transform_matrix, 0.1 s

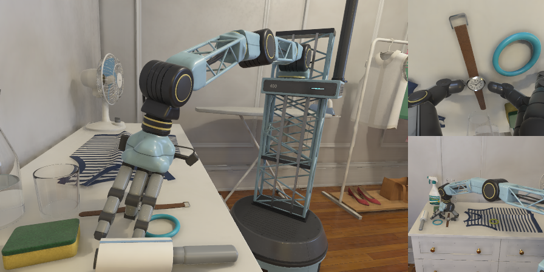R 1050 -58 806, 16 -15 -98, 82 57 5, 46, tips 0 -36 158, 30 125 157, 0 34 160, -30 125 157. Camera 1367 308 1084, -82 -52 -23, -55 83 6
matrix: -0.545 0.823 0.162 1.050 0.811 0.566 -0.149 -0.058 -0.215 0.050 -0.975 0.806; gripper: 0.046; thumb: 0.000 -0.036 0.158; index: 0.030 0.125 0.157; middle: 0.000 0.034 0.160; ring: -0.030 0.125 0.157

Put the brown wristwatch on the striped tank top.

matrix: -0.544 0.823 0.163 1.050 0.811 0.566 -0.149 -0.058 -0.214 0.051 -0.975 0.806; gripper: 0.044; thumb: 0.000 -0.035 0.158; middle: 0.000 0.031 0.160
